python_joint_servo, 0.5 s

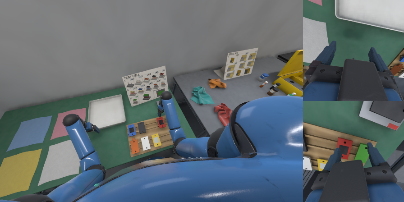R joints 4 7 102 0 -109 -28, 474 -241 898, 0 0 -100, 41 -91 0, 76. L joints 17 9 102 0 -111 -18, 465 336 907, 0 0 -100, -1 -100 0, 94. Torso joints 741. Base. Head -17 54. Camera 100 -22 1657, 55 -17 -81, -30 -95 0
right.servo_j([0.065, 0.125, 1.787, 0.003, -1.908, -0.490])
right.gripper.move(0.076)
left.servo_j([0.305, 0.155, 1.779, 0.000, -1.932, -0.315])
left.gripper.move(0.094)
torso.move(0.741)
base.move(0.000, 0.000, 0.000)
head.move(-0.302, 0.951)

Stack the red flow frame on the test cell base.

right.servo_j([0.010, 0.005, 1.872, 0.009, -1.872, -0.095])
head.move(-0.303, 0.951)
